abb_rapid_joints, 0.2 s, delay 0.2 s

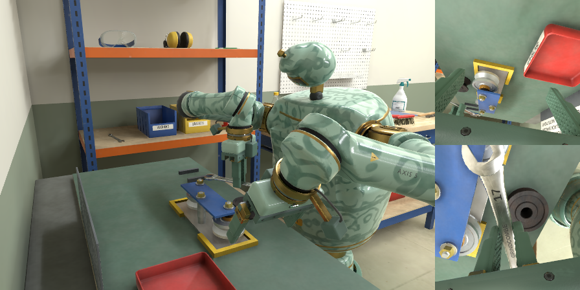R joints 114 9 -82 106 -116 118 116, 391 25 126, -1 1 -100, -85 -53 1, 17. L joints 108 65 -79 91 159 -110 -25, 513 301 159, -2 -56 -83, 100 -3 0, 110. Torso joints 235. Base. Camera 822 716 446, -45 -85 -26, -88 47 0
T_ROB_R: MoveAbsJ [113.8,9.3,-82.1,105.7,-115.7,117.8,116.2], vmax, fine, tool0;
T_ROB_R: g_MoveTo 17.3;
T_ROB_L: MoveAbsJ [107.9,64.9,-79.0,90.5,158.6,-109.9,-25.4], vmax, fine, tool0;
T_ROB_L: g_MoveTo 109.6;
Set_torso [234.7];
Set_base [0.0,0.0,0.0];

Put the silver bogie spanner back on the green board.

T_ROB_R: MoveAbsJ [114.6,9.9,-81.6,105.8,-115.0,118.5,115.9], vmax, fine, tool0;
T_ROB_R: g_MoveTo 0.3;
T_ROB_L: MoveAbsJ [108.5,65.0,-79.5,92.5,157.6,-108.9,-22.1], vmax, fine, tool0;
Set_base [-0.1,-0.1,0.0];
